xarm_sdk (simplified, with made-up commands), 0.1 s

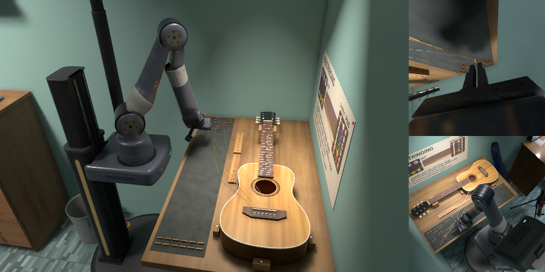R 295 264 52, 5 72 -69, -100 7 0, 6. Base. Camera 568 -975 816, -18 82 -54, 98 19 -4
arm.set_servo_cartesian([294.5, 264.0, 51.6, 179.6, 46.6, -94.4])
arm.set_gripper_position(48)
base.move(0.0, 0.0, 0.0)

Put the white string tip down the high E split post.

arm.set_servo_cartesian([300.0, 274.9, 38.4, 180.1, 49.1, -97.5])
arm.set_gripper_position(63)
